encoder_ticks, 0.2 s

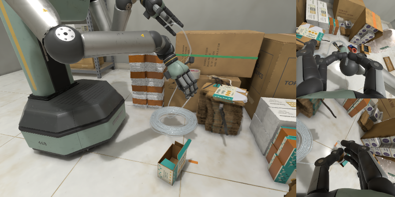R joints 40 14 -60 80 -28 -78 134, 651 -54 333, 57 -18 -80, 47 -72 50, 0, tips 0 -14 145, 23 -3 145, 0 3 148, -23 0 145. L joints 15 0 -34 132 52 -91 70, 549 29 598, 72 -39 -58, -23 -92 32, 0, tips 0 13 130, 23 -78 145, 0 -2 132, -23 -78 145. Torso joints 291. Camera 627 -646 603, -24 86 -46, 97 25 -3
2507,2207,1367,2961,1731,1161,3570,0,0,-14,145,23,-3,145,0,3,148,-23,0,145,2220,2043,1659,3548,2645,1017,2846,0,0,13,130,23,-78,145,0,-2,132,-23,-78,145,291

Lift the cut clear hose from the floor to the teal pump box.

2515,2272,1334,3051,1705,1190,3553,0,0,-8,143,23,-3,145,0,-3,145,-23,0,145,2238,2057,1642,3508,2589,1034,2755,0,0,-3,119,23,-78,145,0,21,113,-23,-79,144,291
